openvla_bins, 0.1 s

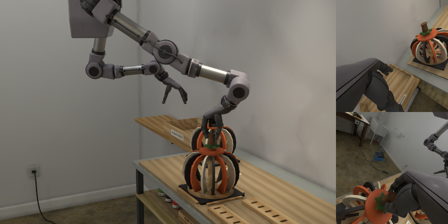R 177 94 1665, 1 98 22, -80 -12 58, 22, tips 15 30 125, 22 69 125, 5 65 127, -11 40 66, -27 38 59. L 35 -57 2310, 1 98 21, -100 1 -2, 96, tips 15 12 123, 26 -105 124, 5 -106 125, -16 -106 122, -40 -102 103. Base. Camera 697, 0 -98 -21

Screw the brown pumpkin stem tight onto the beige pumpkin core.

128 128 128 128 128 128 20 128 132 127 127 126 128 128 126 127 128 128 128 128 128 127 128 128 128 128 128 128 255 128 128 128 128 128 128 128 128 128 128 128 128 128 128 128 128 128 128
